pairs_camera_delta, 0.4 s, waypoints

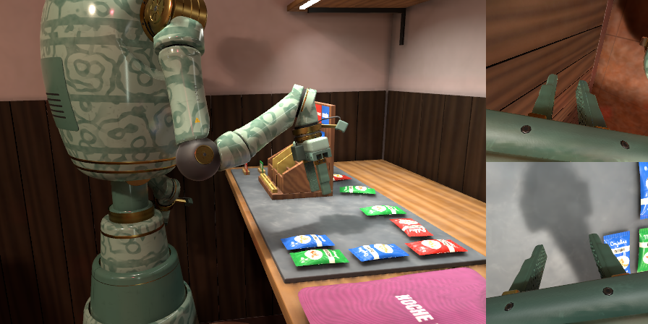R 186 62 933, 24 97 9, 22 4 -97, 57. L -303 227 1434, -23 66 71, -4 73 -68, 26. Base. Camera 1179, -2 -98 -22

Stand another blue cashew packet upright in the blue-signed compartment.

R: position x=+4 y=+52 z=-104 rotation rx=+7.2 ry=+1.1 rz=+17.6 | L: position x=+0 y=+0 z=+0 | base forward=+0 left=+0 turn_left=+0.0
